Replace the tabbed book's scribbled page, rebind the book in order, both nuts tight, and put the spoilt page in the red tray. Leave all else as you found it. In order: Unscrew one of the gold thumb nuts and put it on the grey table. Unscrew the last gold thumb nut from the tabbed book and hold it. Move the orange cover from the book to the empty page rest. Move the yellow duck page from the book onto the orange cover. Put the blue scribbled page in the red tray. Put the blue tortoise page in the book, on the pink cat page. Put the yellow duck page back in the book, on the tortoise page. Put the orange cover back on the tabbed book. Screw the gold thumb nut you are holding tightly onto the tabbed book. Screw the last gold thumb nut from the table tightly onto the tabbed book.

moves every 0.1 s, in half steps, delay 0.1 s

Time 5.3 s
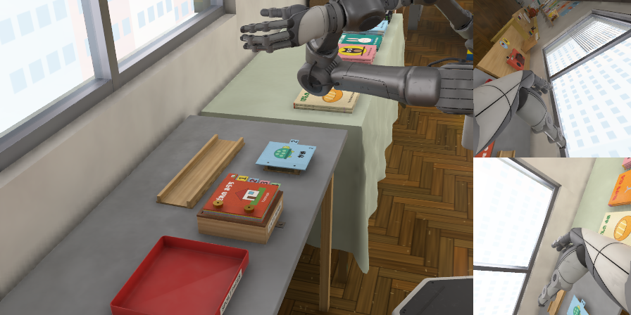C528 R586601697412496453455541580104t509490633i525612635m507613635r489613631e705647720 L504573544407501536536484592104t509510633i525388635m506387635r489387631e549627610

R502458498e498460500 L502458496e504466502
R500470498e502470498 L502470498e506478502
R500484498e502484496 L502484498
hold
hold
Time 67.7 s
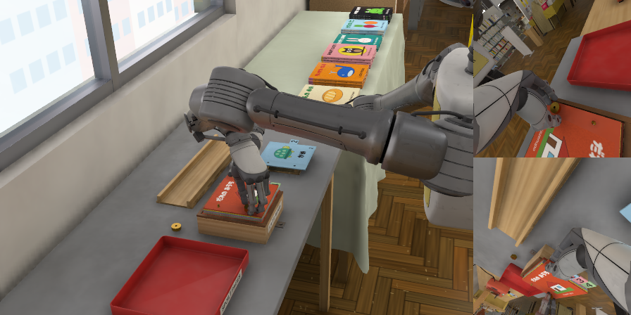C528 R485686575467504406502600504000t518546633i518558635m507549568r489547560e588669624 L495682531501600501463500593032t515473634i526425635m507425635r489457571e492592482

Rt502534481 L502498498500628502500e526446526
Rt502534481 L500498498500626502500
Rt502534481 L502496496500626502500
Rt502534481 L502496498500626502500
Rt502534481 L502498498500626502500
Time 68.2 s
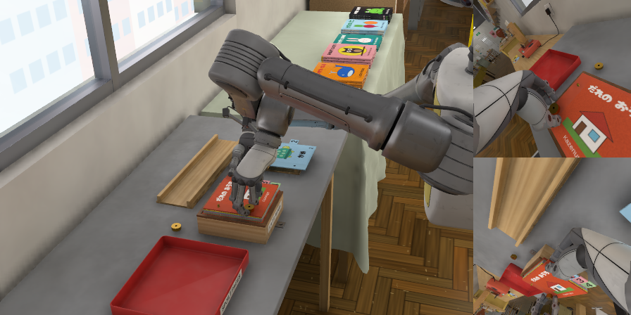C528 R485686575467504406502600504000t518546633i518558635m507549568r489547560e588669624 L495681531501600500568500574032t515473634i526425635m507425635r489457571e498578485

Rt502534481 L502498498500626502500e496452448
Rt502534481 L502498498500626500500
Rt502534481 L502498498500626500500e488466422
Rt502534481 L502500496502624500500t500498500m500501500
Rt502534482 L504500496502612500500t501495500i500504500m500504500
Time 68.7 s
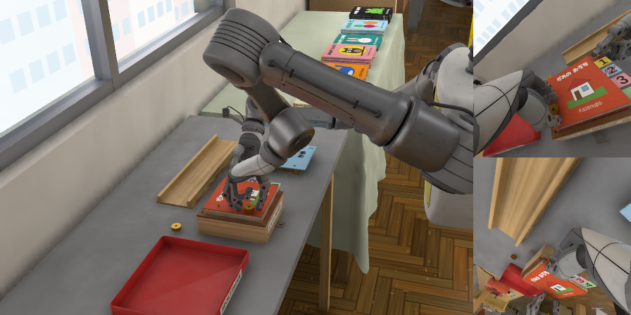C528 R485686575467504406502600504000t518546633i518558635m507549568r489547560e588669624 L495682531500600499596500471032t515473634i526425635m507425635r489457571e496567471

Rt502534482 L502500494502596498500t501495500m500505500e496482442
Rt502534481 L502500496502560498500t501495500i500504500m500505500
Rt502534481 L502498496502526498500t500500499i500504500m500505500
Rt502534481 Lt500501500i500504500m500504500
Rt502534481 Lt500499500i499500500m500501500
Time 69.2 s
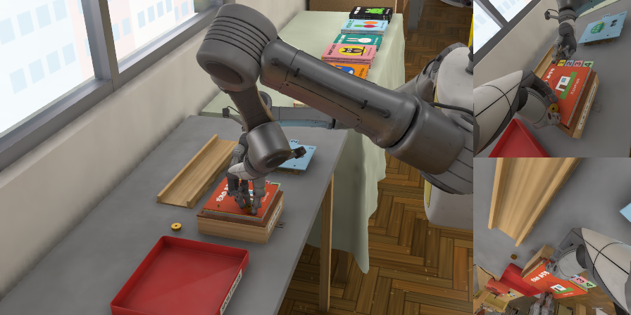C528 R485686575467504406502600504000t518546633i518558635m507549568r489547560e588669624 L495682531500600500556500417022t515469634i526430635m507431635r489457571e495562459

Rt502534481 L500498498500498500500t501491498i499501499m500503498r500500499
Rt502534481 Lt501486497i499503499m499505498r500500497
Rt502534481 L502498498500486500500t501490497i500503499m500504498
Rt502534481 L502498500500456500500t501490497m500505498r500500497
Rt502534482 L500498500500424500500t501489497i500502499r500500497e496524538
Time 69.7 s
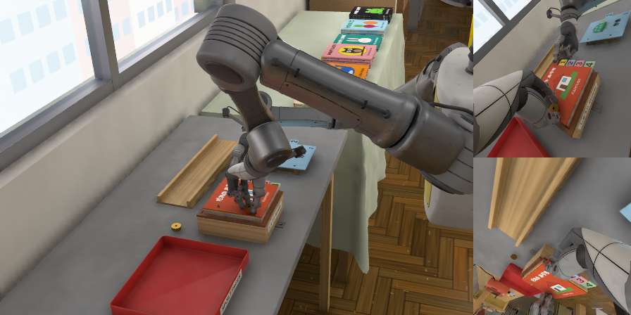C528 R485686575467504406502600504000t518546633i518558635m507549568r489547560e588669624 L495682531500600500561500421018t516467634i525434634m507433635r489457569e495563459

Rt502534482 L500498500500396500500t501487496i499503499m499506497r500500497
Rt502534481 L502498500500380502500t501485496i499503499m499507497r500500497e510530586
Rt502534481 L502498500500374502500t501484495i499504499r500499497
Rt502534481 L502498500498374502500t501484495m500507497r500499497
Rt502534481 L502498498498372500500t501484495r500499497e508548568
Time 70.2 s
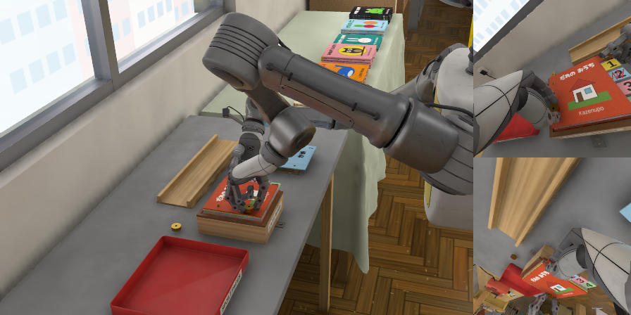C528 R485686575467504406502600504000t518546633i518558635m507549568r489547560e588669624 L495682531500600500599500516017t516466634i525434634m506433635r489456563e497572478

Rt502534481 L502498498500372500500t501484495m500508497
Rt502534481 L502500498500372500500t500485496r500499498
Rt502534481 L502500498500372500500t500485496
Rt502534481 L502498498500374500500t500485496i500505499r500498499
Rt502534481 L502498498500374500500t500485496e484560500
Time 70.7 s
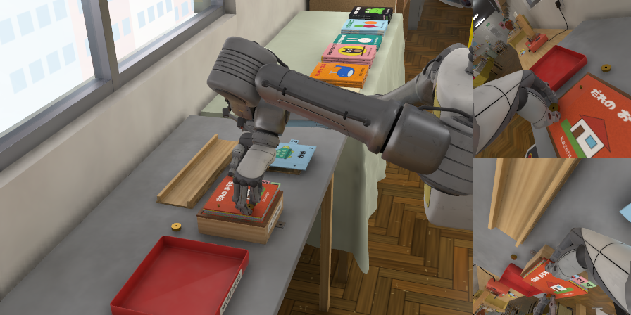C528 R485686575467504406502600504000t518546633i518558635m507549568r489547560e588669624 L495682531500600500539500592016t516466634i525434634m507432635r489455561e496582485

Rt502534481 L502500498500374498500t500486496
Rt502534481 L502500498500372498500t500486495
Rt502534481 L502500498502372498500t500486495
Rt502534481 L502500496502372500500t500486495e470534434
Rt502534481 L502498496500372500500t499487496
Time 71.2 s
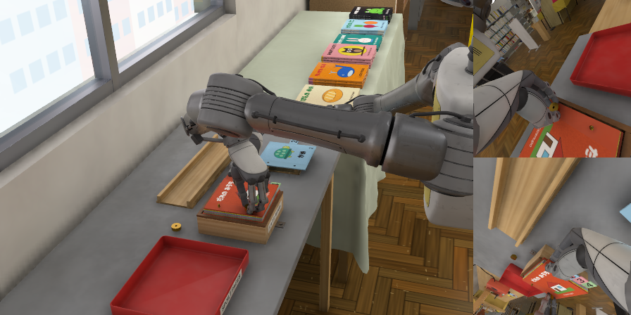C528 R485686575467504406502600504000t518546633i518558635m507549568r489547560e588669624 L495682531500600500435500576016t516465634i526434635m507432635r489453560e491596479

Rt502534482 L502498498500372500500t499486496
Rt502534482 L502500498502372498500t499486496i498506498
Rt502534481 L502500498504372498500t499486496
Rt502534481 L500498498504372500500t499486496
Rt502534481 L500498498502374500500t499486496e497478394
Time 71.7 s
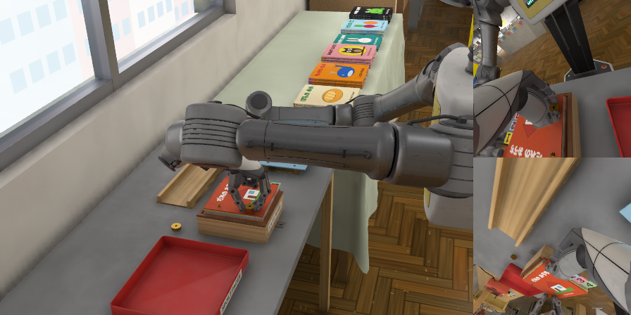C528 R485686575467504406502600504000t518546633i518558635m507549568r489547560e588669624 L495682531499600499407499464016t516465634i525433635m507433635r489453560e483597449

Rt502534482 L500500500502372500500t499486496
Rt502534482 L500500500504378500500t499491498i499504499m500504499
Rt502534481 L500498500504394500500t500498500i500501500m500501500
Rt502534481 L500498500504420500500t500500499i500499500m500499500
Rt502534481 L500498500502458500500m500499500
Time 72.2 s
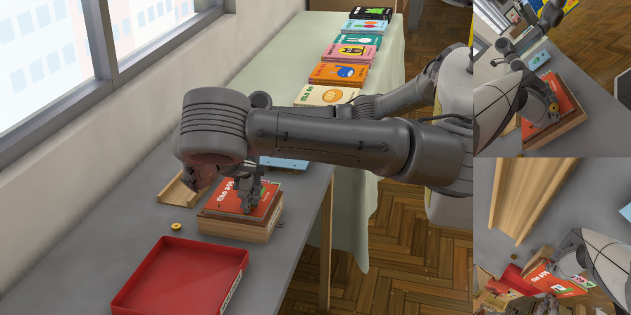C528 R485686575467504406502600504000t518546633i518558635m507549568r489547560e588669624 L495682531500600499472499404018t516467634i525434635m507433635r489453560e486585436

Rt502534482 L500500498502486500500t500500499i500498500m500498500
Rt502534482 Lm500498500
Rt502534481 L502498498t500503500i500495500m500495500
Rt502534481 L504498498500504500500t499506500i500493500m500494500r500502504
Rt502534481 L504498500500528500500r500503507
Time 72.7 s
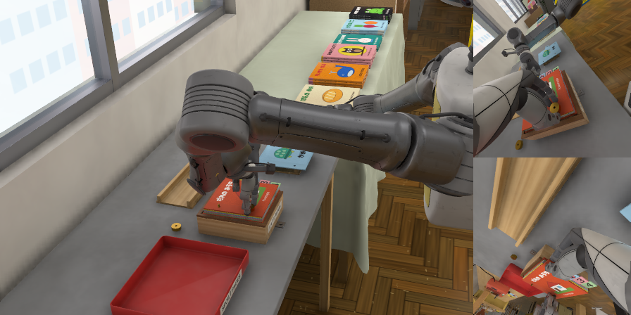C528 R485686575467504406502600504000t518546633i518558635m507549568r489547560e588669624 L495682531500600500483500402027t515471634i526428635m507428635r489454561e487580437

Rt502534482 L502498498500560500500i500498500r500503507
Rt502534481 L500498498500592500500r500501506e482580506
Rt502534481 L500498498500614500500r500500504
Rt502534481 L502496500500624500500r500500503
Rt502534481 L502494500500626500500
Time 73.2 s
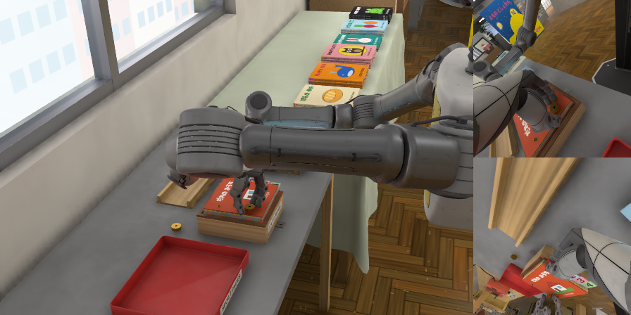C528 R484686575467505406502600504000t518546633i518558635m507549568r489547560e588669624 L495682531500600500417500444033t515474634i526425635m507425635r489456570e483596442

Rt502534481 L504496500498626500500
Rt502534481 L504498500498628500500
Rt502534481 L504498500498628502500
Rt502534481 L502496500498626502500e529492616
Rt502534481 L502496498496626502500
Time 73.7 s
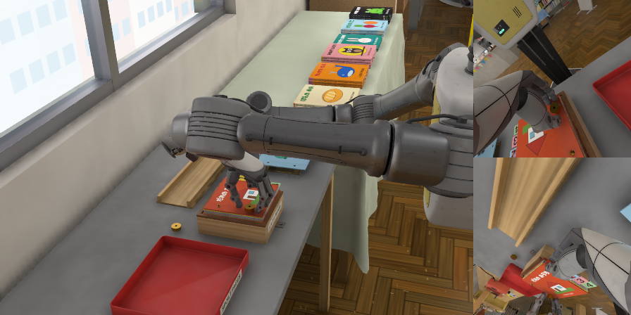C528 R485686575467504406502600504000t518546633i518558635m507549568r489547560e588669624 L495682531500600502413500550033t515474634i526425635m507425635r489457571e487599469

Rt502534481 L502496498496626502500
Rt502534481 L502498498498628502500e534462572
Rt502534481 L502498498498628502500
Rt502534481 L502498498498628504500
Rt502534481 L502498498500626504500
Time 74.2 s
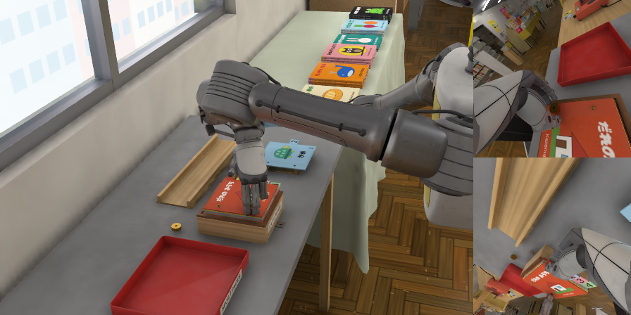C528 R485686575467504406502600504000t518546633i518558635m507549568r489547560e588669624 L495681531501600500496500600033t515474634i526425635m507425635r489457571e493591483

Rt502534481 L500496498500626502500
Rt502534481 L500496498500626502500e514442492
Rt502534481 L502498498500626502500
Rt502534481 L502498498500626502500
Rt502534481 L502496498500626500500
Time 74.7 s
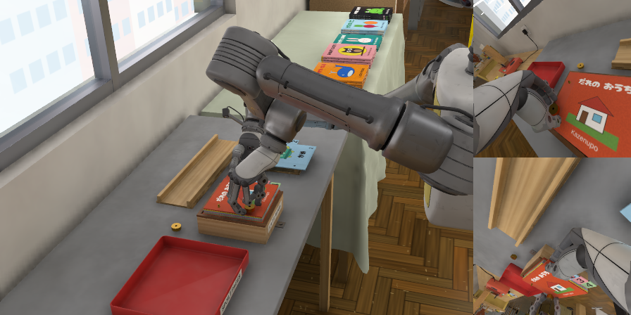C528 R485686575467504406502600504000t518546633i518558635m507549568r489547560e588669624 L495682531500600500588500547033t515474634i526425635m507425635r489457571e497577482

Rt502534481 L502496496500626500500e490460430
Rt502534481 L502498496500626500500
Rt502534482 L502500496502624500500i500499500e488470412
Rt502534481 L502500496502612500500t500497501i500502501m500504501
Rt502534481 L504500496502596500500t501493501i500506501m500504501
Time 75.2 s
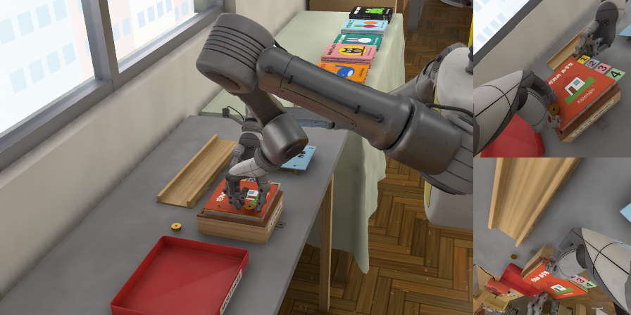C528 R485686575467504406502600504000t518546633i518558635m507549568r489547560e588669624 L495682531500600499582500442033t515474634i526425635m507425635r489457571e494567465

Rt502534481 L502500496502560500500t501491500i500509500m500505500
Rt502534481 L500498498502526500500t501495500i500505500m500506500
Rt502534481 L500498498t500499499m500502499
Rt502534481 Lt500494498i500502499m500503498r500500499
Rt502534481 Lt501487496i499505498m500504497r500500497
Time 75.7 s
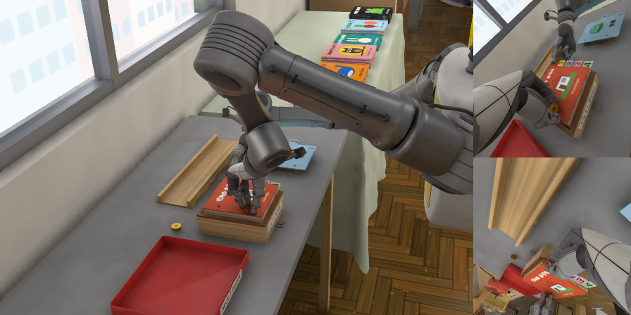C528 R485686575467504406502600504000t518546633i518558635m507549568r489547560e588669624 L495682531499600500555500417020t515469634i526433635m507432635r489457571e494564457

Rt502534481 Lt502483495i499507497m500506497
Rt502534482 L502498498500486498500t501484495r500500497
Rt502534482 L502498500500456500500t501484495m500506498r500500497e498512522
Rt502534481 L502498500500424500500t501485496i499505499r500500497
Rt502534481 L502498500500396500500t501485496r500499497e502528570
Rt502534481 L502498500500378500500t501484495r500499497
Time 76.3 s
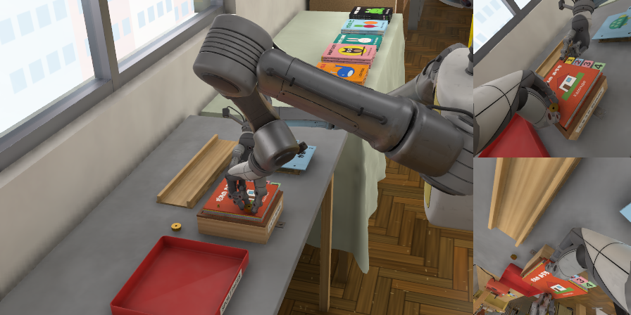C528 R485686575467504406502600504000t518546633i518558635m507549568r489547560e588669624 L495682531500600500582500442017t516467634i526434635m507434634r489457565e494568463

Rt502534482 L502498500500374502500t501485495r500499497
Rt502534482 L502498500500372502500t501485495r500499497e512542584
Rt502534481 L502498498498372500500t501485495
Rt502534481 L502498500498372500500t501485496r500499498
Rt502534481 L502498498500374500500t501485496i499506498r500498499
